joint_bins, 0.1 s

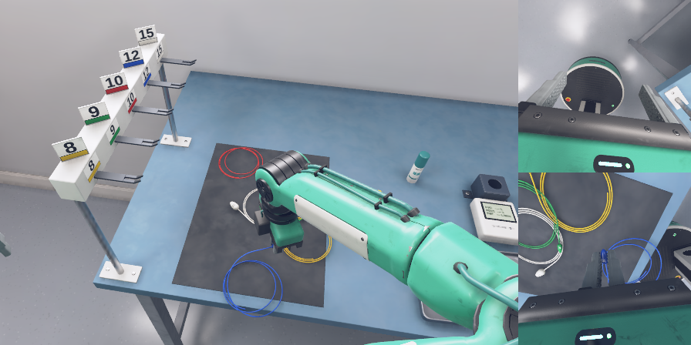R joints 31 129 -44 128 114 -66 110, 305 -541 74, 1 0 -100, -98 19 -1, 10. L joints 101 16 -84 101 102 -96 86, 500 -25 120, 0 0 -100, 0 -100 0, 110. Torso joints 471. Camera 0 -321 733, 56 -32 -76, -47 -88 2

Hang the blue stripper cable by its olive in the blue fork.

132 125 134 125 130 119 101 0 128 128 128 128 128 128 128 255 128
